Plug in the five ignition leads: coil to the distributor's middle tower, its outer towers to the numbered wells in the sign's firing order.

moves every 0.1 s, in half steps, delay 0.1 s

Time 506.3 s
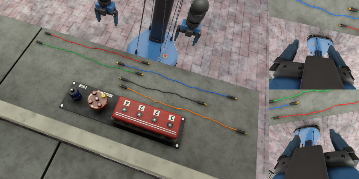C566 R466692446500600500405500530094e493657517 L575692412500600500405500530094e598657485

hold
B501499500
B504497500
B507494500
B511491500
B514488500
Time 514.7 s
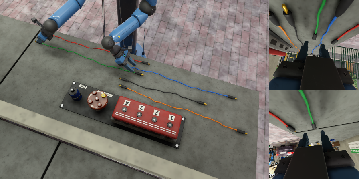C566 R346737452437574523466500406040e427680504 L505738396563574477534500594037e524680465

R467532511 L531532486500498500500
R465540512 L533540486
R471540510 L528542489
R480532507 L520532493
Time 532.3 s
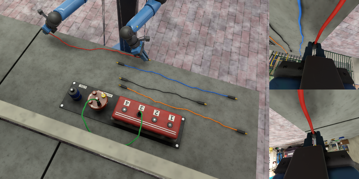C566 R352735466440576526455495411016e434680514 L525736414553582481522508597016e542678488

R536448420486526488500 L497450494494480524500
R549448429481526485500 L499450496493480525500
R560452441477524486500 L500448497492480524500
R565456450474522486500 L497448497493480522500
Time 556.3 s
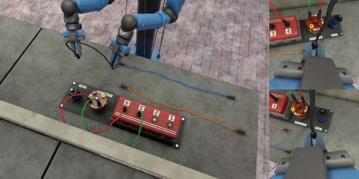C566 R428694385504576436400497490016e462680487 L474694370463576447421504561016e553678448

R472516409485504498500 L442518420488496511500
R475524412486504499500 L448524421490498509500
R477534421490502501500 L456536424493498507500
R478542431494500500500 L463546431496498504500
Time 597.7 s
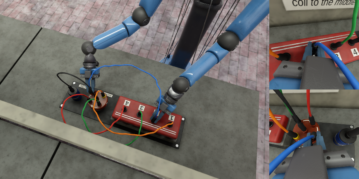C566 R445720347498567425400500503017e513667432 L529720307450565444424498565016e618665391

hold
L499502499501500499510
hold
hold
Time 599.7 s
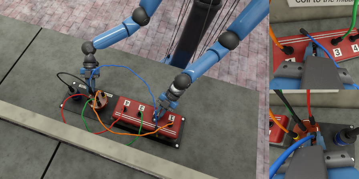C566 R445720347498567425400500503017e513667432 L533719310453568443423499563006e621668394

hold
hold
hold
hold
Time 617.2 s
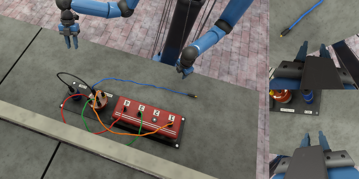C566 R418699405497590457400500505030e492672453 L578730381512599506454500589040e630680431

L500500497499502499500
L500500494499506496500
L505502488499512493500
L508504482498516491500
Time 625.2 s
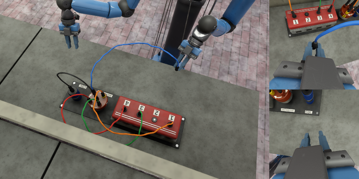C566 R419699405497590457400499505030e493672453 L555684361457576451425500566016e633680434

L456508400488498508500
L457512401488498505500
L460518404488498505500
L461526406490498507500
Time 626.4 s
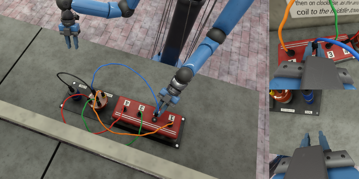C566 R419699405497590457400499505030e493672453 L531709310451562439422501563016e611675408

L503516497
hold
hold
hold
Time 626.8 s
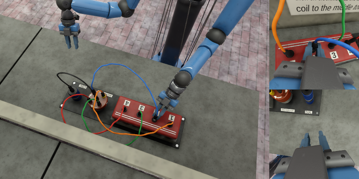C566 R419699405497590457400499505030e493672453 L531713309451562439422501563016e611674407

hold
hold
L500508500499500501500
L500518500497500503500
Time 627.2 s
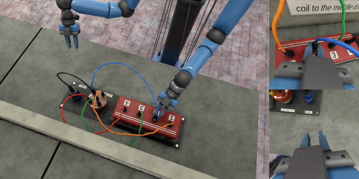C566 R419699405497590457400499505030e493672453 L531713309451563439422501563016e611674407

L500518500
L500514500501500501500
L500510500503500500500
L501512501
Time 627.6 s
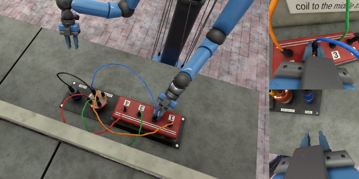C566 R419699405497590457400499505030e493672453 L531717309450561438422501563016e611674407

L503518503503500497500
L504528504504500496500
L505538506507500496500
L505542506509500495500
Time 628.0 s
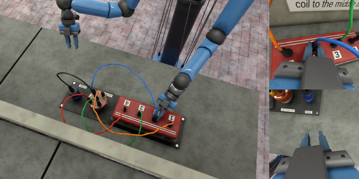C566 R419699405497590457400499505030e493672453 L532719309451562439422500563016e610674406

L505554509512502492500
L507562510515502489500
L505558509
L507556510516500488500
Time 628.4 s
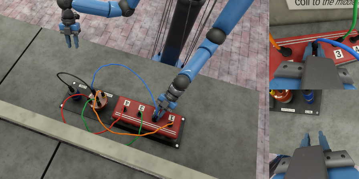C566 R419699406497590456400499505030e493672453 L532721309450562439423500563016e610674405

hold
L505552509
L504538507509500495500
L503520503504500499500
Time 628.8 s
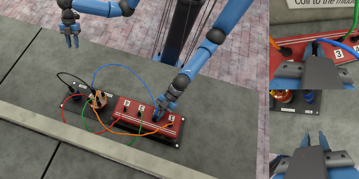C566 R419699406497590456400499505030e493672453 L532721309452564440422501563016e609673405

L500504500499500501500
L497492500496500504500
L497488500496500504500
hold
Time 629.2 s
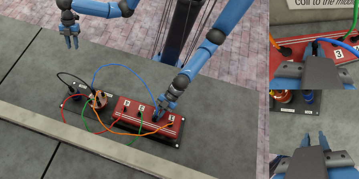C566 R419699405497590457400499505030e492672453 L532721309451562439422501563016e611675407

hold
hold
L499490499497498503514
L499492499
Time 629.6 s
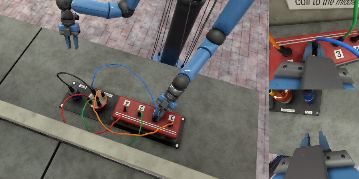C566 R419699405497590457400499505030e492672453 L532721309451562439422501563016e611674407

L503488506499500501500
L511482515
L524470530
L541474549
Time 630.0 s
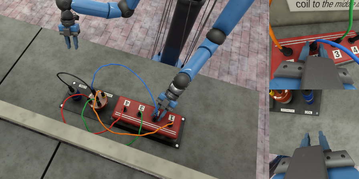C566 R418699405497590457400499505030e492672453 L533718311451561438422500563030e611675408

L554468557
L562466563
L566466565
L569466565
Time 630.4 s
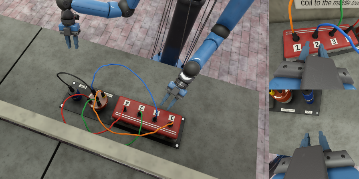C566 R419699405497590457400499505030e493672453 L545710324451561438422501563030e622679420

L570466566
L567468566
L558472558
L547478546
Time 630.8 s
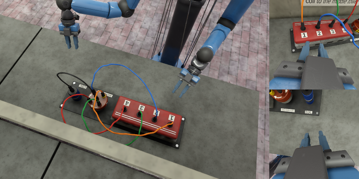C566 R419699405497590457400499505030e492672453 L558704336451561438422500563030e634680436

L532486530
L520492517
hold
L501500501
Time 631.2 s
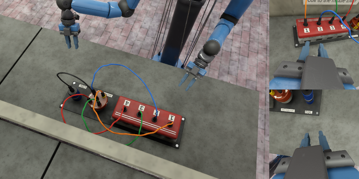C566 R419699405497590457400499505030e492672453 L566700344451561438422500563030e640679444

hold
hold
hold
hold
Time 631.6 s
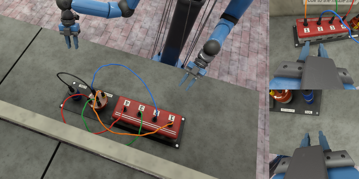C566 R419699405497590457400499505030e493672453 L566700344451561438422500563030e640679445

hold
hold
hold
hold
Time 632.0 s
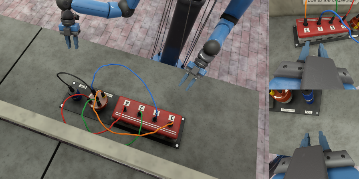C566 R419699405497590457400499505030e493672453 L566700344451561438422500563030e640679445

done
